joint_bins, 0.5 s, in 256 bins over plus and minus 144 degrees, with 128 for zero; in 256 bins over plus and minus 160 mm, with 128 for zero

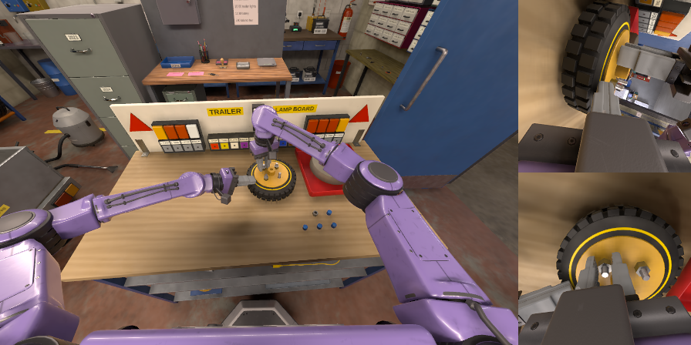R joints 88 7 96 55 -57 -115 61, 607 -26 73, 0 0 -100, 42 -91 0, 22. L joints 79 52 81 108 -50 -13 43, 541 21 67, 37 -85 -36, 14 -33 93, 0. Torso joints 734. Base. Head -1 48. Camera 128 -2 568, 67 -1 -74, -1 -100 0

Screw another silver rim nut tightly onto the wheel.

124 128 135 130 124 123 75 59 128 128 128 128 128 128 128 0 128 128 128 128 128 128
